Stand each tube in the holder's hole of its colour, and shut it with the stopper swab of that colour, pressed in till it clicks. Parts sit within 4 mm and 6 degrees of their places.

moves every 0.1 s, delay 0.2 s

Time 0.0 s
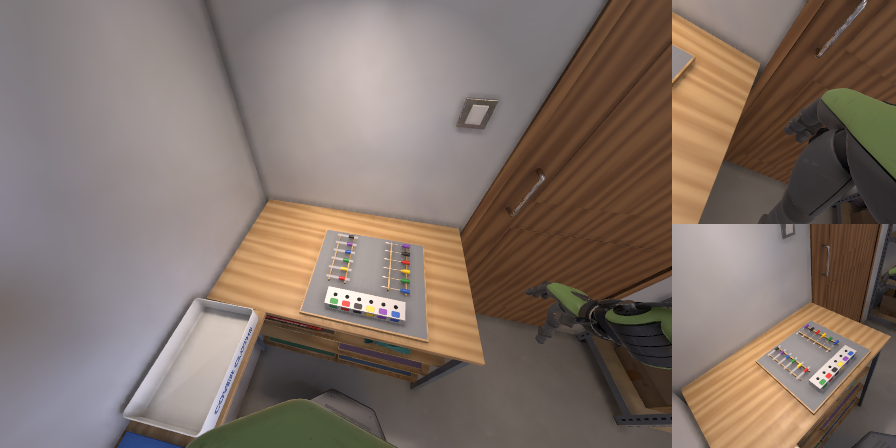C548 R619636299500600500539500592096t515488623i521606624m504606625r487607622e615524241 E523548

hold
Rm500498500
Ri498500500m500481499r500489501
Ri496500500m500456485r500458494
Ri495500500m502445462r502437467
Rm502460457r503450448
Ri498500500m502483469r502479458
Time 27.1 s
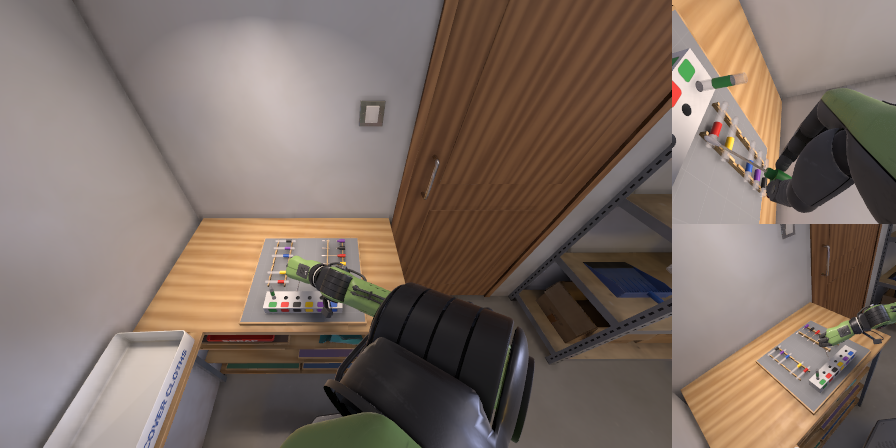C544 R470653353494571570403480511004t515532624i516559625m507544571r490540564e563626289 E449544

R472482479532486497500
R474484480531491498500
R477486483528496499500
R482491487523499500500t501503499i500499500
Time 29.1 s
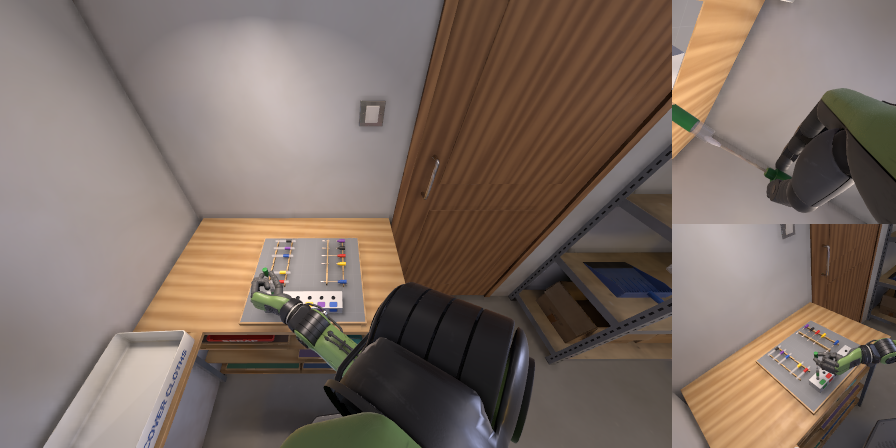C544 R447646341474504596403500474004t515533624i516559625m507544571r490540564e541638257 E449544

R500522499500500500500
R499518499
R500513499
R500508500499500500500
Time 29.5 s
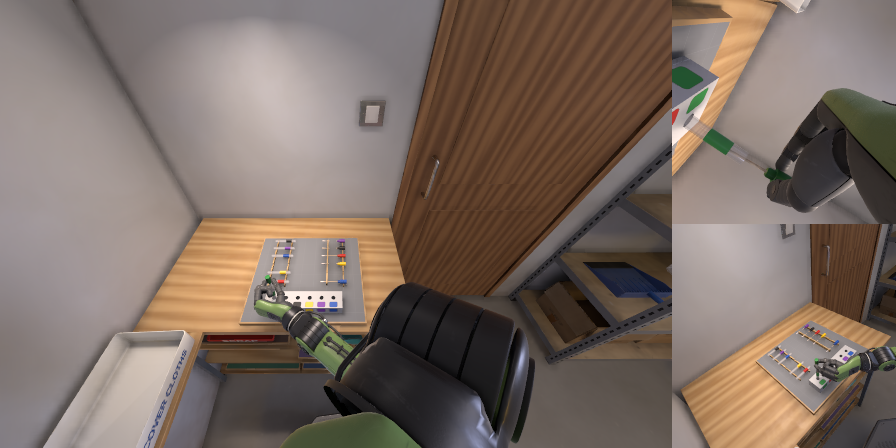C544 R447656340475504597403500475004t515533624i516559625m507544571r490540564e540639256 E449544

R500504500t501503500
hold
hold
hold
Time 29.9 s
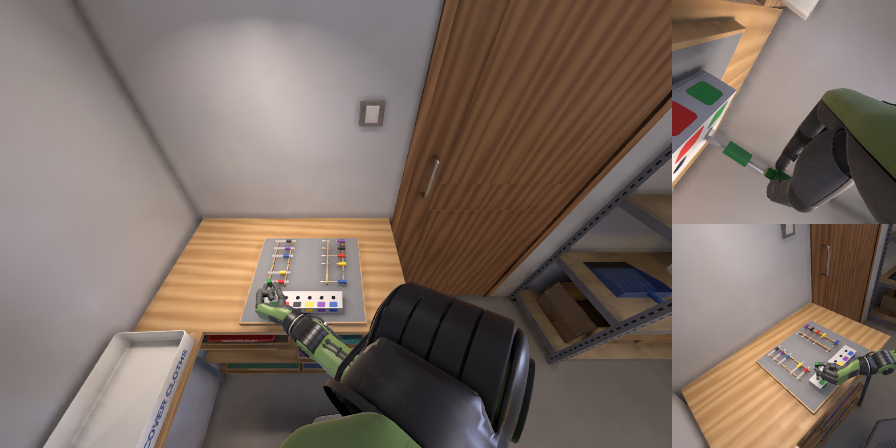C544 R447659340475505597403499475004t515533625i516559625m507544571r490540564e539639256 E449544

hold
R500500500499500501500
R501500500498500502500
R501500499498500503500
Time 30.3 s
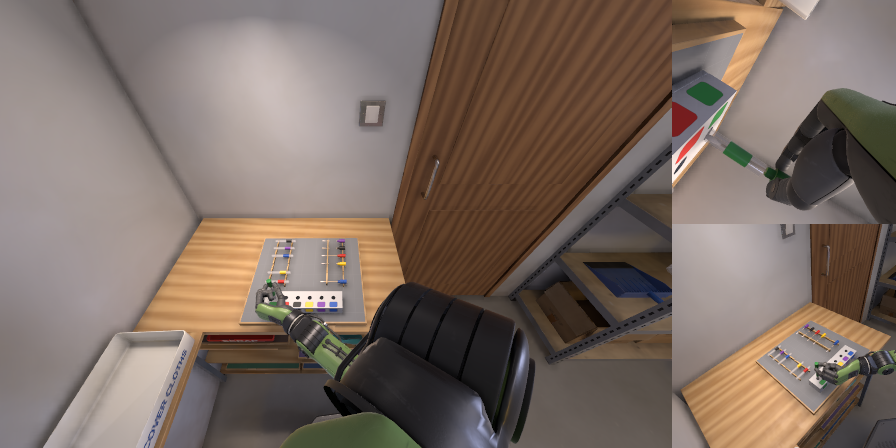C544 R447659340475505597403499475003t515533625i516559625m507544571r490540564e539639256 E449544

hold
hold
hold
R500501501
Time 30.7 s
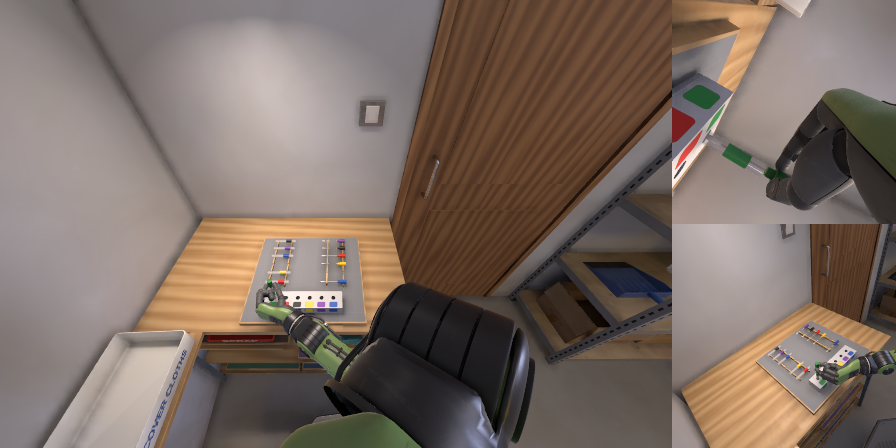C544 R448659340475506596403496475003t515533625i516559625m507544571r490540564e540639256 E449544

R501502501
R501503501
R501504500
hold
hold
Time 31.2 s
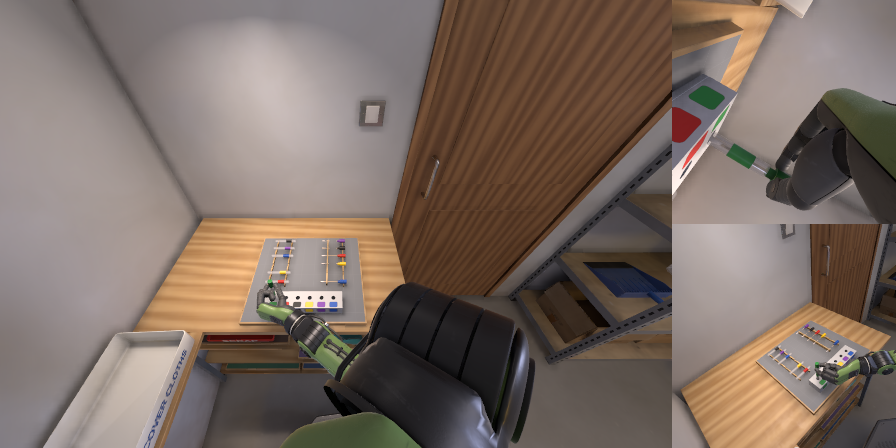C544 R448660340474506596403496475003t515533625i516559625m507544571r490540564e540639256 E449544

R500501500
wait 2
R500499500
R500497500
R500497500
hold
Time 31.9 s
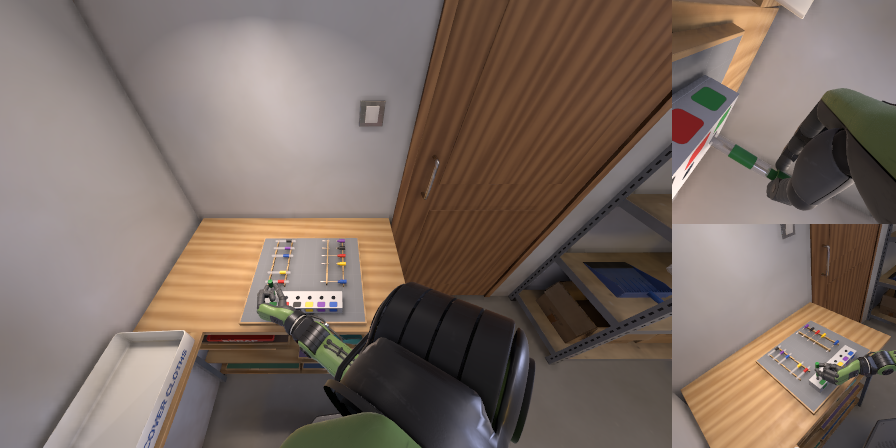C544 R448660340474507596403496475003t515533625i516559625m507544571r490540564e540639256 E449544

R500499500
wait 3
R500501500
R500503500
R500504500
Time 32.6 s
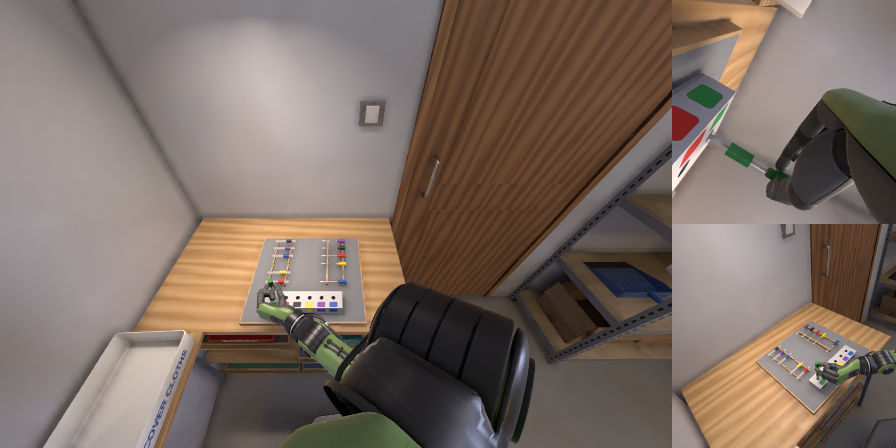C544 R448659340474507596403496475003t515533625i516559625m507544571r490540564e540639256 E449544

R500503499
hold
hold
hold
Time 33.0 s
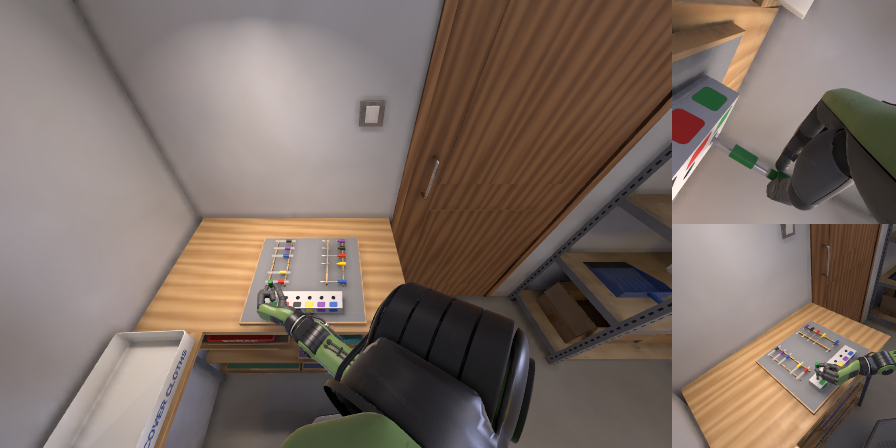C544 R448660340474506596403496475003t515533625i516559625m507544571r490540564e540639256 E449544

R500499500
R500497500
Rt501502499i500499500
R501499500
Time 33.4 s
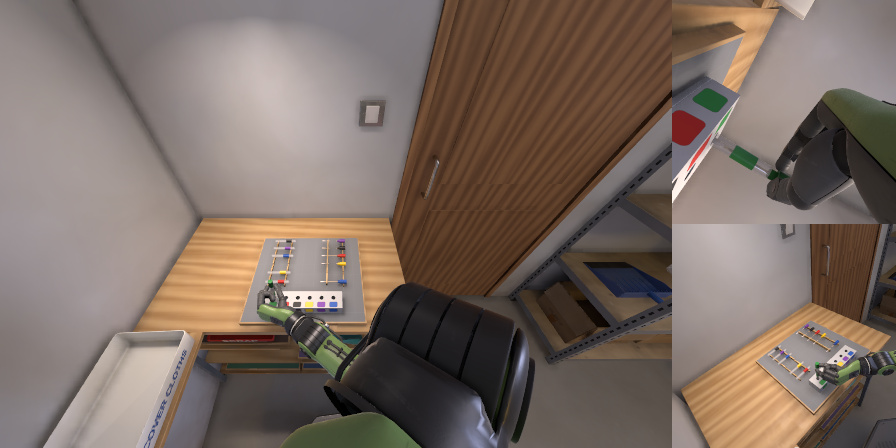C544 R448660340474507596403496475003t515533625i516559625m507544571r490540564e540639256 E449544

hold
R500501499t500502499i500497499
R499502499
R499503500
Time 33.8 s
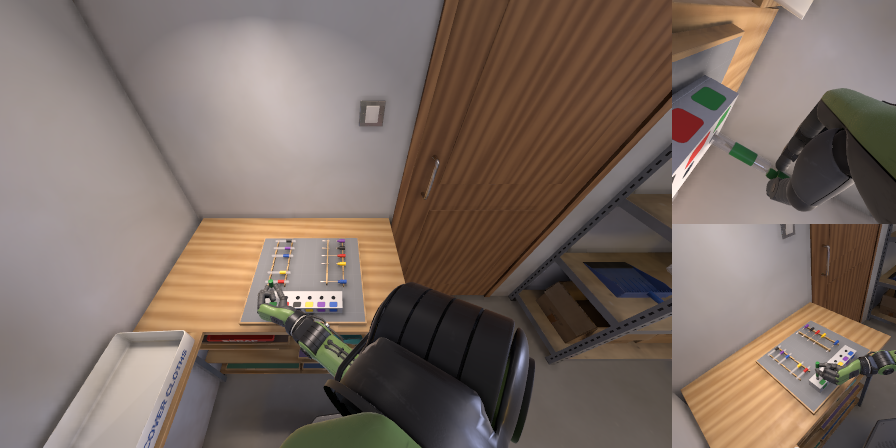C544 R448660340474507596403496475003t516534624i516559626m507544571r490540564e540639256 E449544

R500503500
Rt501503500
hold
Rt500501500i500499500
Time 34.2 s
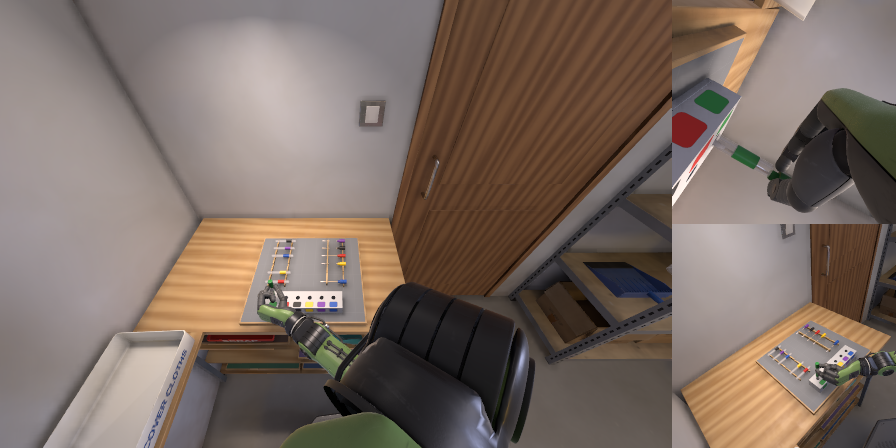C544 R448661340475506596403496475001t515535624i516557625m507544571r490540564e540639256 E449544

hold
Rt499503501i500497501m500500503r500500502
hold
Rt500492500i499509500r500500502
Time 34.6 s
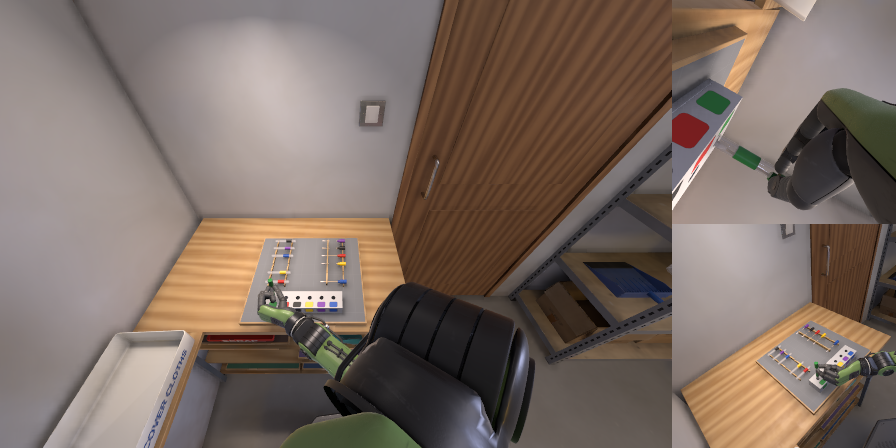C544 R448661340475506596403496475000t515536624i516556625m507544571r490540564e540639256 E449544

Ri499511499
hold
Ri500504500
hold
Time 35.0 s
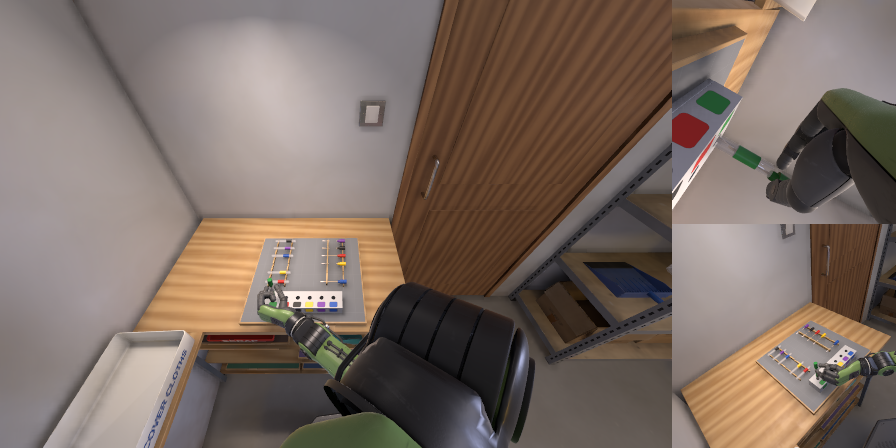C544 R448661340475507596403496475010t515530624i515565625m507544574r490540566e540639256 E449544

Ri500499500
R500499500
R500497500
R500495500
R500493500
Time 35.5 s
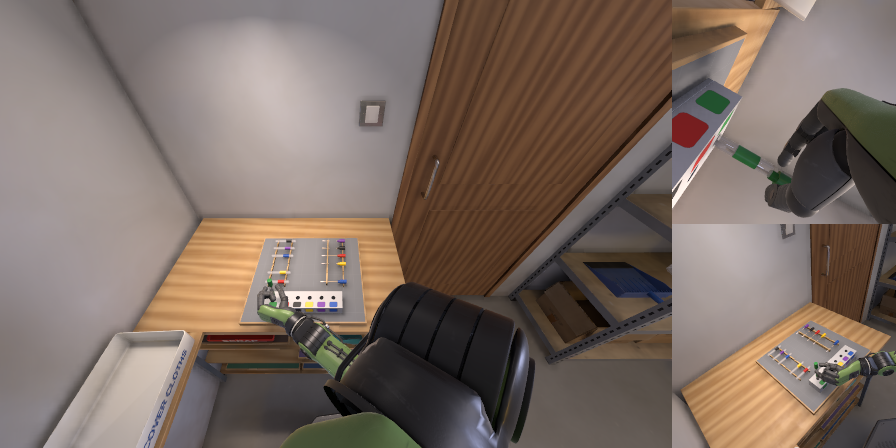C544 R448661340474506596403496475011t515529624i515565625m507544574r490540566e540639256 E449544

R500493500
hold
hold
hold
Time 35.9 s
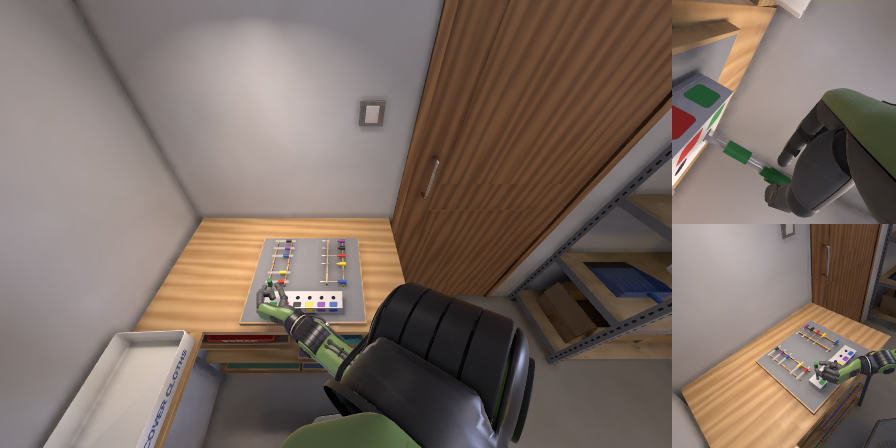C544 R448658340474507596403496475011t515529624i515565625m507544574r490540566e540638256 E449544

R499499500497500499500
R499498500493501498500
R499497500490501496500
R500497501487502495500
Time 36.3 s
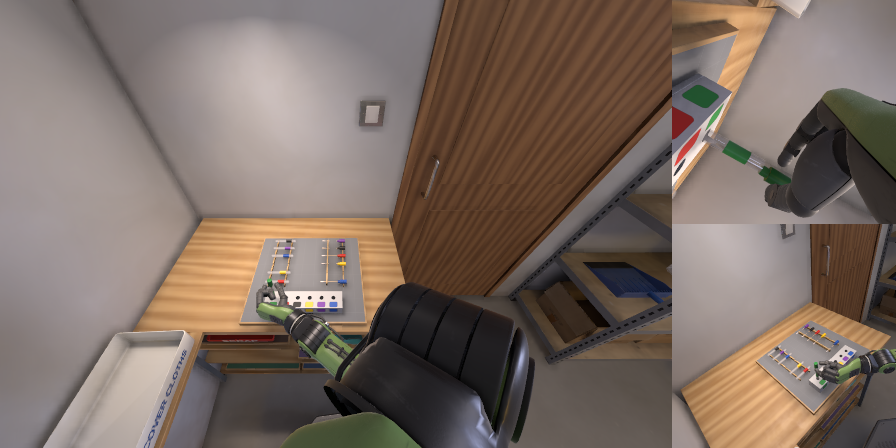C544 R448658340475511596403496475011t515529624i515565625m507544574r490540566e540638256 E449544

R499496501483503494500
R499495501481504494500
R499495501482505495500
R499496501484505496500
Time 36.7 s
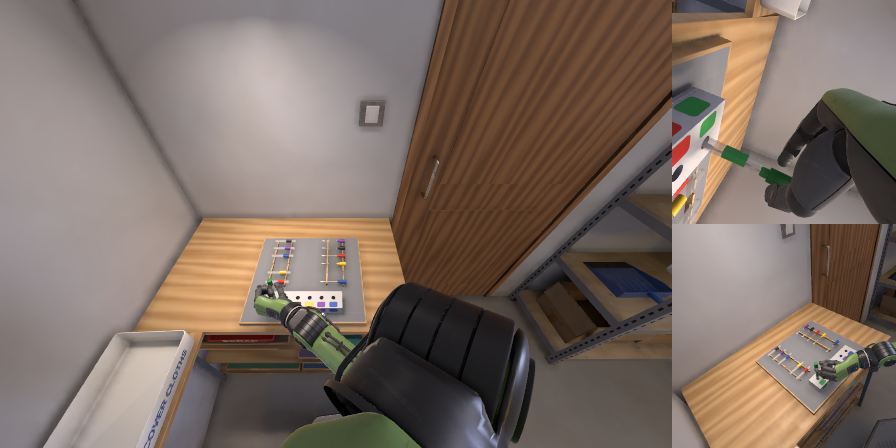C544 R448658340480535592402499479011t515529624i515565625m507544574r490540566e539639258 E449544

R499497501488504497500
R499498501492503498500
R500499500495502499500
R500500500498501499500
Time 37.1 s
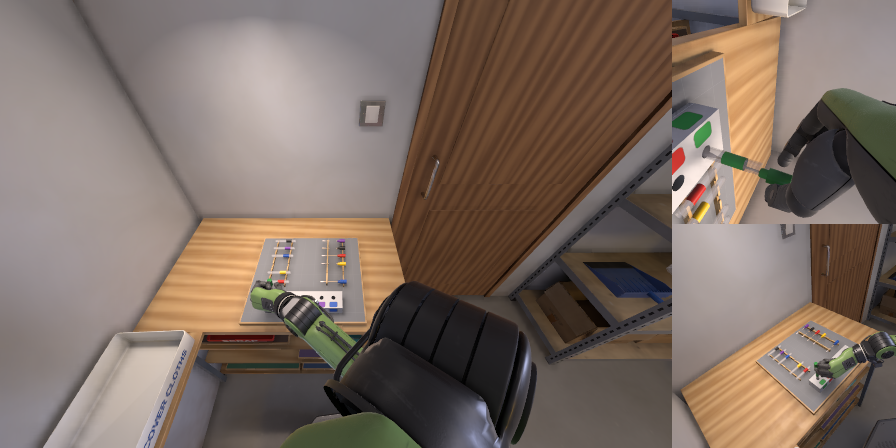C544 R448657340487551585401500485011t515529624i515565625m507544574r490540566e536640262 E449544

hold
R500500500
R500500500501500500500
R500501499504499501500
R500502499507497501500
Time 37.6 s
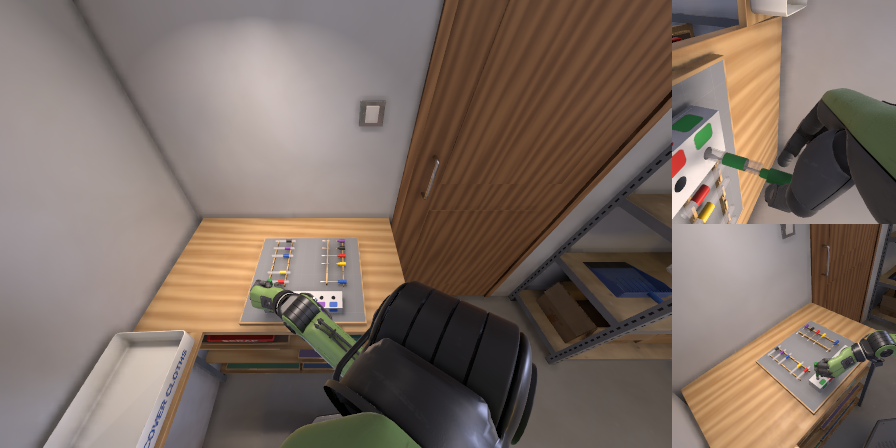C544 R448657340488553584401500486011t515529624i515565625m507544574r490540566e535640262 E449544

R501502499511496502500
R501502500514496503500
R500504502516495504500
R499504503517496504500
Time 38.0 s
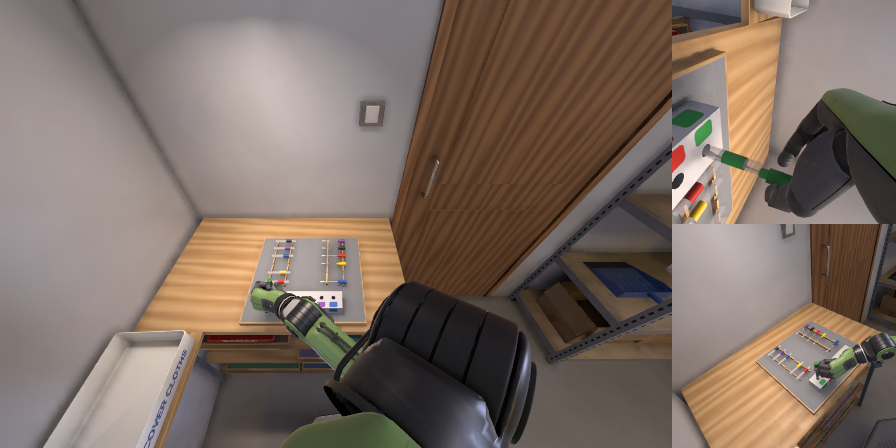C544 R448657340484545588402500483011t515529624i515565625m507544574r490540566e537639260 E449544

R500505503515497504500
R500504503513498504500
R499502502509499503500
R499501502506499502500
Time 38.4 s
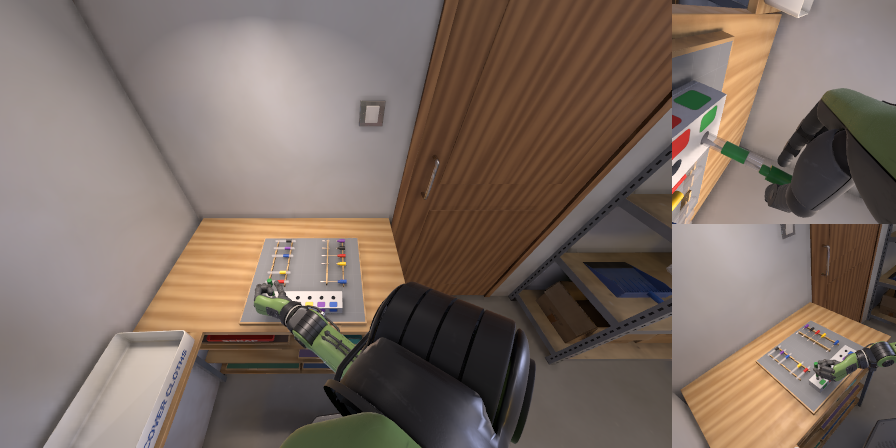C544 R448658341477521595403499476011t515529624i515565625m507544574r490540566e540639258 E449544

hold
hold
R500500500500500500500
hold
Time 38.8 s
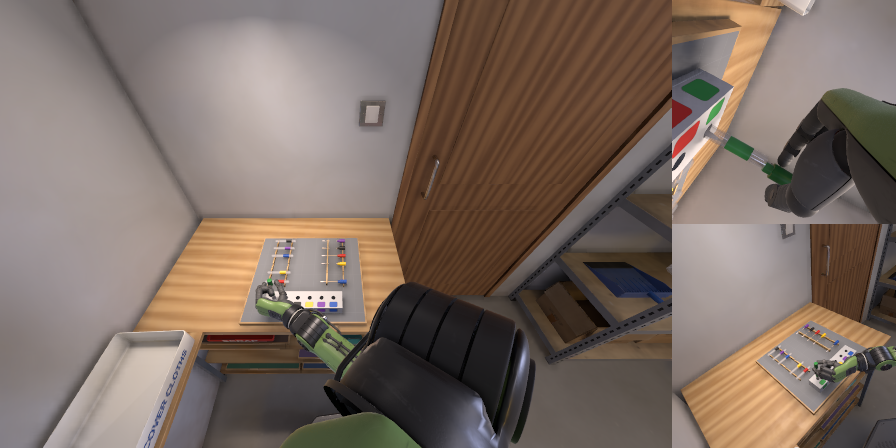C544 R447658342475513596403498475011t515529624i515565625m507544574r490540566e540639259 E449544

Rt500504500i500497500
Ri500496500
Rt500504500i500496500
Rt500504500i501496500
Rt500504500i501496500
Rt499500500i500499500
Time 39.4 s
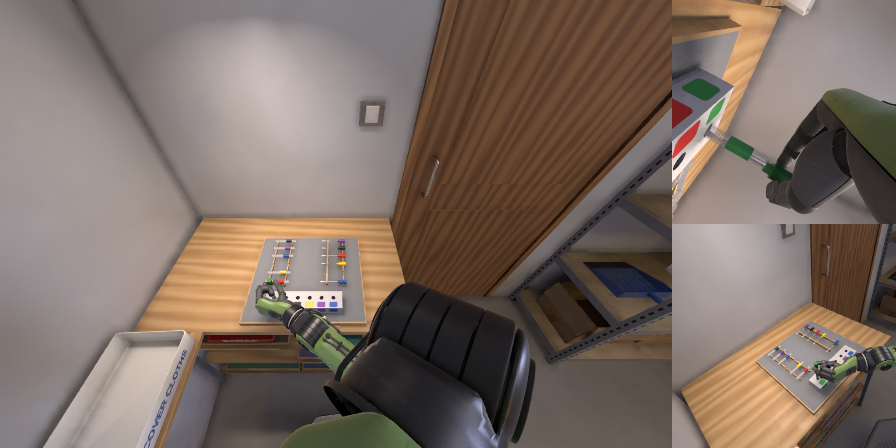C544 R447658342475513596403498475005t515532624i515561625m507544574r490540566e540639259 E449544

Rt500501499i500498499m500500499r500500499
R500499500501500500500m500500498r500500498
R500498499t500504499i500497499
R500498498501500500500
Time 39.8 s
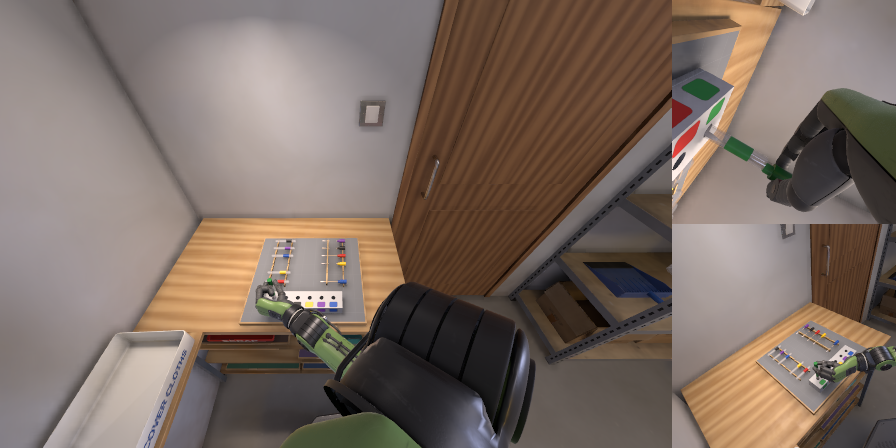C544 R447658342475513596403498475004t515533624i516560625m507544573r490540565e540639259 E449544

R499499497502500501500r500500499
Rt501503500
R500500498m500499499
R500500499501500500500
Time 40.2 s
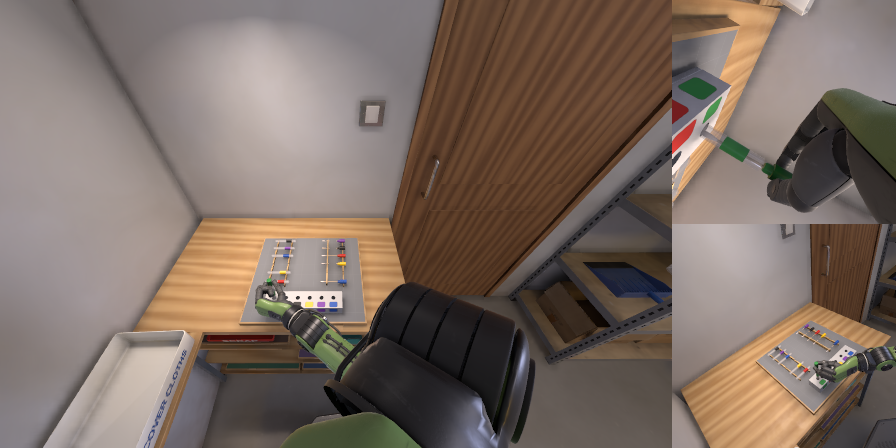C544 R447658341475510596403498475004t515533624i516560625m507544572r490540564e540639257 E449544

hold
hold
hold
R501500500500500501500
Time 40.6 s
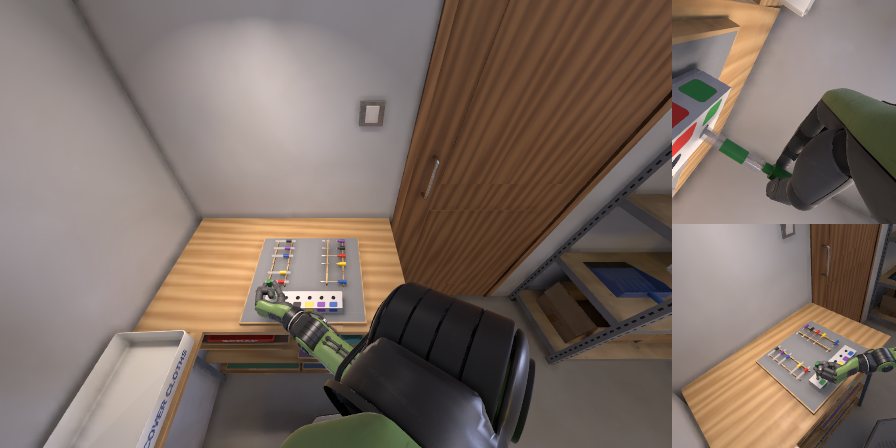C544 R447658341475509596403498475003t515533625i516560625m507543571r490540563e540639257 E449544

R502500500500500502500
R503501499501500502500
R503501499501500502500
hold
hold
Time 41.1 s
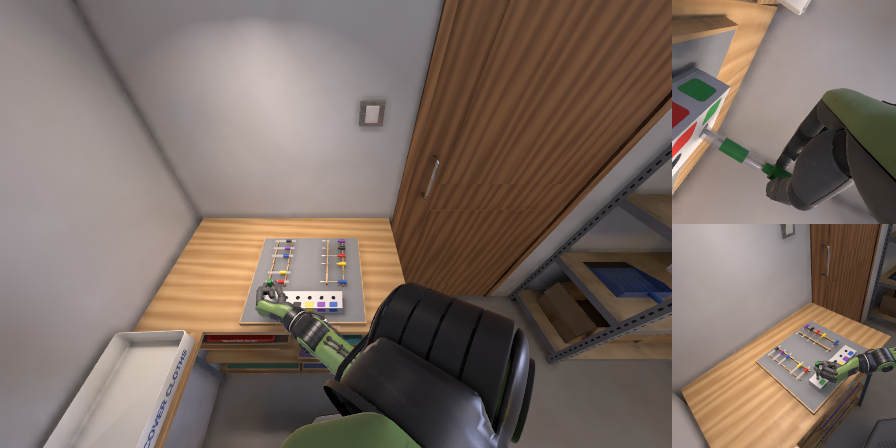C544 R448658341474508596403496474003t515533625i516560625m507543571r490540563e541639257 E449544

R500500500500500500500
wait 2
R500501500
hold
R499503500
R499504500
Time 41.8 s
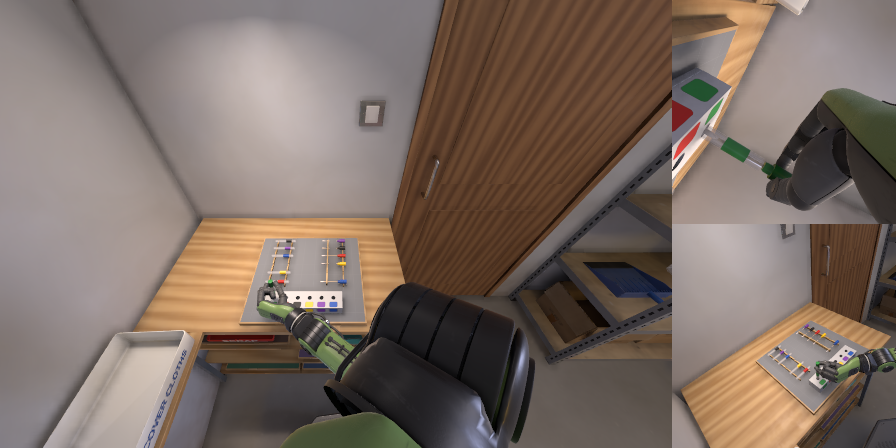C544 R448658341474507596403495474003t515533625i516560625m507543571r490540563e541638257 E449544

hold
hold
hold
R499503499501500499500t500507498i501493499
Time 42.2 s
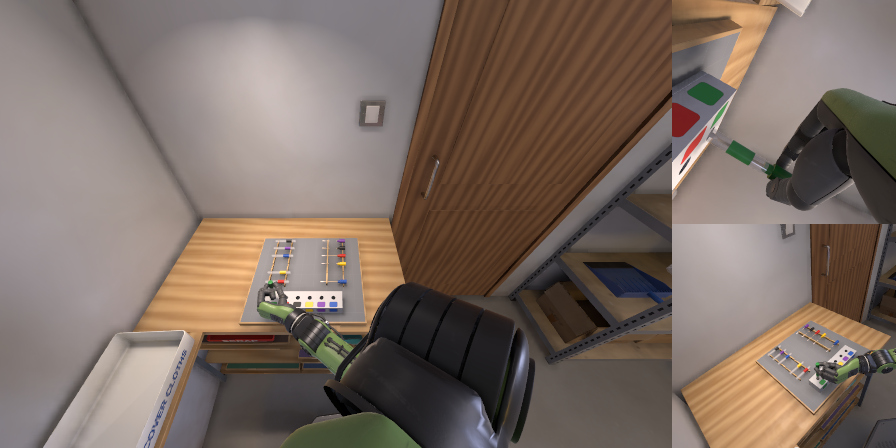C544 R448659341474507596403495474003t515533625i516560625m507543571r490540563e540639257 E449544

R498505497503500498500t501511496i502490497m500500497r500500497
R497506496504501497500i502490497
R497504497504500497500t501511497i502489497m500500497r500500497
R499503498502500498500m500500497r500501497
Rm500500497
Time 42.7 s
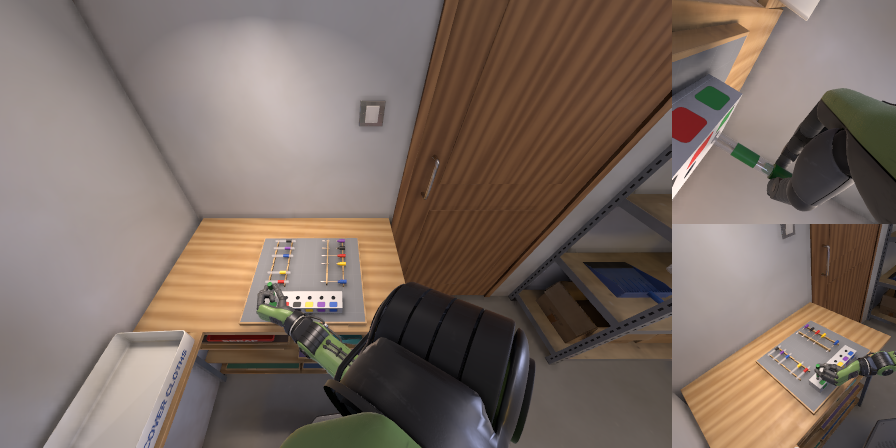C544 R447661340475504597403499475002t515534624i516559626m507543569r490540561e538639256 E449544

hold
R500502500i501489496m500500497r500501498
Rt501508498i501491497m500500498
Rt501503499i501497499m500500501r500499500
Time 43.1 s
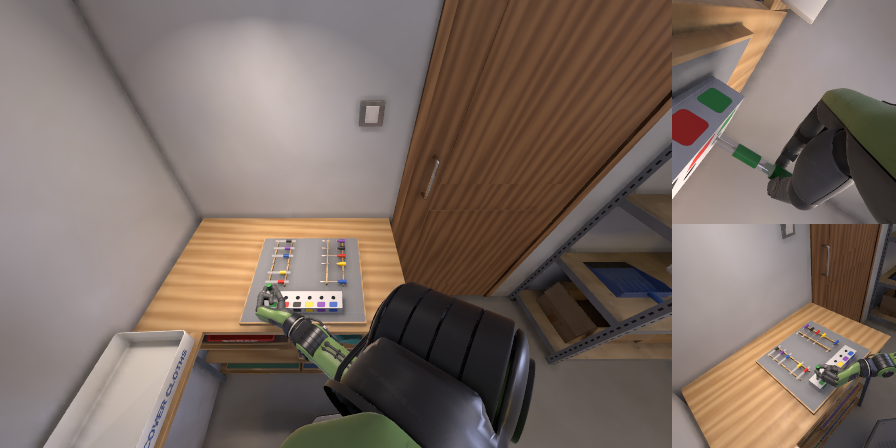C544 R447661340475503597403501475002t515535624i516559626m507544564r490542557e538639256 E449544

Rt500499500i500501500r500499501
Rt500498500i500502500
Rt501497500i500503500
Rt501496500i500504500
Ri499504500m500500502r500500504
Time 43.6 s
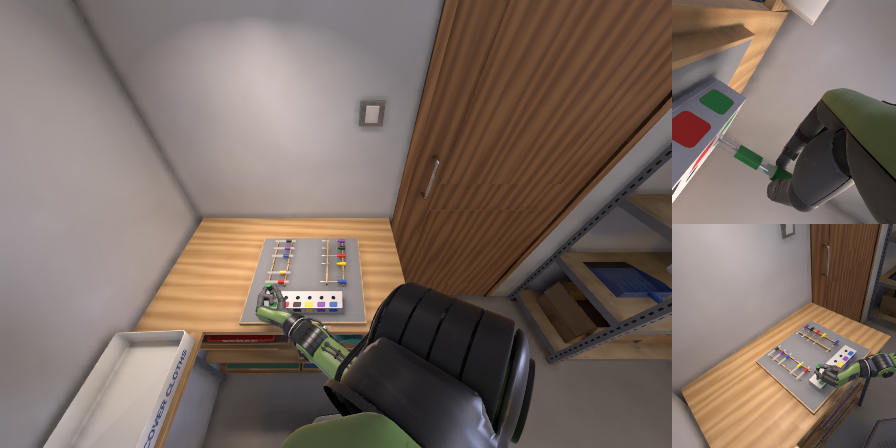C544 R447661340475503597403501475005t514532625i516561626m507543566r490541558e538639255 E449544

Rt500498500r500499506
Rr500499506
Ri500499500m499500502r500500504
R500499500
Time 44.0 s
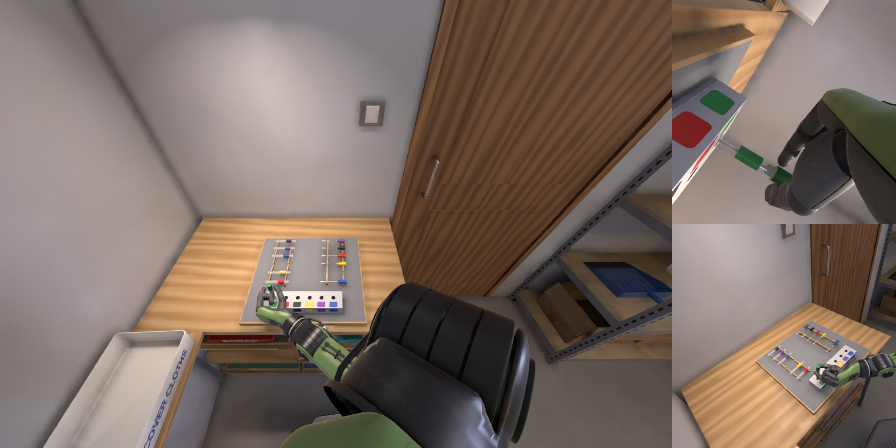C544 R447661340475503597403501475010t515529624i515566626m507543568r490540563e538639255 E449544

R501495498i500499499m500500502
R501489496m500500502r500500501
R502482494498500503500m500500502
R502476495495500506500m500500502
